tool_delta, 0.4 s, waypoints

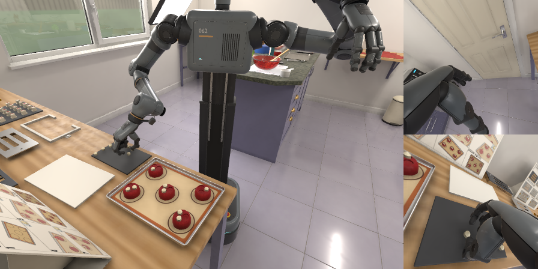R -306 551 732, 1 100 0, -84 1 -54, 14, tips 17 25 108, 26 68 109, 6 43 75, -13 40 67. L 387 127 593, -2 100 0, -11 -1 99, 96, tips 17 13 122, 29 -106 123, 6 -107 125, -18 -107 121. Base. Camera 572, 1 53 85, 100 -2 0

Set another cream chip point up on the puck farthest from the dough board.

R497503509500500500493t500505500i499495500m500500500r500500500 L500500500
